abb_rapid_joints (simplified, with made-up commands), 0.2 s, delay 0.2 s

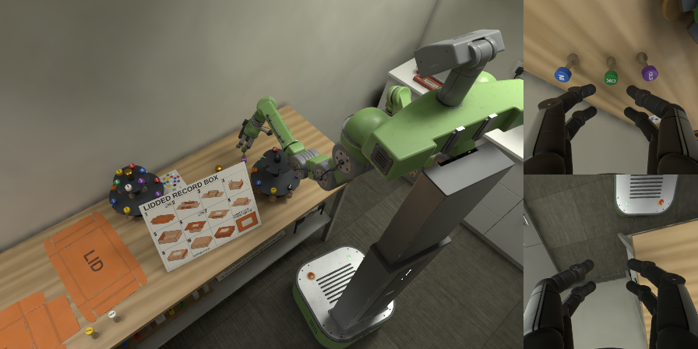R joints 13 -34 60 92 105 165 2, 373 -265 148, 0 0 -100, 0 100 0, 46, tips 18 -31 146, 18 31 147, -18 31 147, -18 -31 147. L joints 3 23 18 63 126 109 105, 645 307 112, 22 33 -92, -83 56 1, 42, tips 18 29 146, 18 -29 147, -18 -29 147, -18 29 147. Torso joints 775. Base. Camera -383 772 1324, 54 -30 -79, -44 -90 4
T_ROB_R: MoveAbsJ [13.1,-33.9,59.9,92.3,104.9,164.9,1.8], v10, fine, tool0;
T_ROB_R: g_MoveTo 45.7;
T_ROB_R: Set_thumb [18.4,-30.7,146.3];
T_ROB_R: Set_index [18.4,31.0,146.5];
T_ROB_R: Set_middle [-18.4,31.0,146.5];
T_ROB_R: Set_ring [-18.4,-31.0,146.5];
T_ROB_L: MoveAbsJ [2.9,23.0,17.9,63.5,126.1,109.2,105.4], v10, fine, tool0;
T_ROB_L: g_MoveTo 42.1;
T_ROB_L: Set_thumb [18.2,29.2,146.3];
T_ROB_L: Set_index [18.4,-28.9,146.7];
T_ROB_L: Set_middle [-18.4,-28.7,146.5];
T_ROB_L: Set_ring [-18.4,28.8,146.8];
Set_torso [775.5];
Set_base [0.0,0.0,0.0];

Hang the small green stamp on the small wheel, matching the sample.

T_ROB_R: MoveAbsJ [13.1,-33.8,59.9,92.1,104.9,164.9,1.8], v10, fine, tool0;
T_ROB_R: g_MoveTo 46.1;
T_ROB_R: Set_thumb [18.4,-30.9,146.3];
T_ROB_R: Set_index [18.4,31.4,146.6];
T_ROB_R: Set_middle [-18.4,31.4,146.6];
T_ROB_R: Set_ring [-18.4,-31.4,146.6];
T_ROB_L: MoveAbsJ [3.2,24.1,15.0,61.7,128.5,103.7,108.9], v100, fine, tool0;
T_ROB_L: g_MoveTo 27.0;
T_ROB_L: Set_thumb [18.2,22.2,144.3];
T_ROB_L: Set_index [18.4,-17.9,143.7];
T_ROB_L: Set_middle [-18.4,-17.7,143.5];
T_ROB_L: Set_ring [-18.4,17.8,143.7];
